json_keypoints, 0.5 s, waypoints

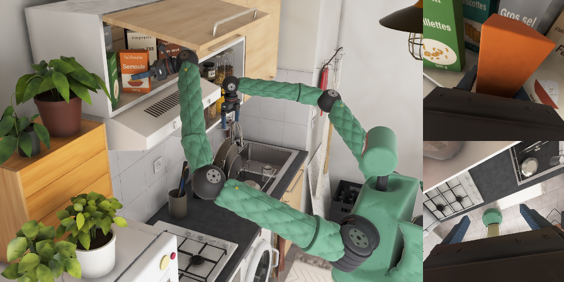R 909 -243 630, 0 0 -100, 0 -100 0, 110. L 969 338 1022, 80 55 -26, 57 -82 0, 64. Camera -253 1513 1524, 53 -73 -43, -81 -59 0
{"right": {"points": [908.8, -243.5, 749.8, 908.7, -178.4, 629.9, 908.5, -308.4, 629.8]}, "left": {"points": [873.7, 272.2, 1052.8, 993.0, 303.2, 1021.7, 945.3, 372.6, 1021.9]}}

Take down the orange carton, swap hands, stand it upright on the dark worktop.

{"right": {"points": [908.8, -243.5, 749.8, 908.8, -178.4, 629.8, 908.6, -308.4, 629.8]}, "left": {"points": [869.6, 268.4, 1059.7, 984.0, 306.5, 1028.3, 945.8, 362.0, 1028.6]}}
